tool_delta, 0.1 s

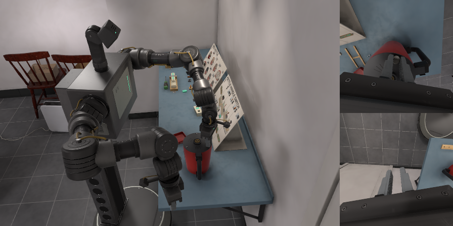R -59 877 617, -1 100 0, -31 0 95, 19. L 122 1016 1062, 0 100 0, -45 0 -89, 16. Base. Camera 1219, -5 61 79, 100 7 0

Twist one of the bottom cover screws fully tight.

R500500500 L500500505500500500493 B500500500
